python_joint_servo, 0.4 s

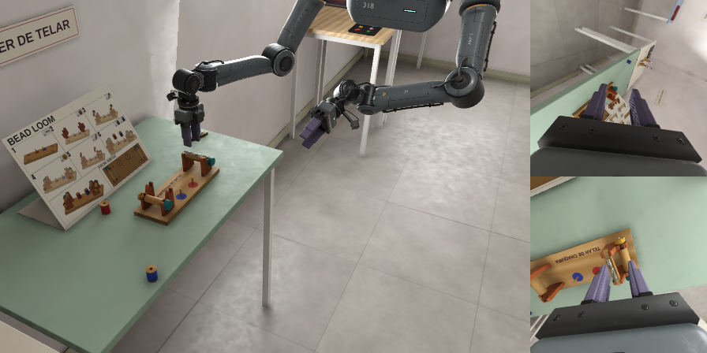R joints 27 13 28 67 -14 -96 -101, 532 -503 133, 0 1 -100, -99 10 0, 34. L joints 50 11 -108 96 45 -64 -29, 481 -116 210, 83 -30 -47, 49 0 87, 41. Torso joints 702. Base. Camera 1695 310 952, -75 -35 -57, -43 90 1
right.servo_j([0.465, 0.225, 0.493, 1.164, -0.243, -1.681, -1.761])
right.gripper.move(0.034)
left.servo_j([0.868, 0.193, -1.879, 1.668, 0.781, -1.110, -0.501])
left.gripper.move(0.041)
torso.move(0.702)
base.move(0.000, 0.000, 0.000)

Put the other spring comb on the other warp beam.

right.servo_j([0.368, 0.229, 0.598, 1.247, -0.107, -1.701, -1.584])
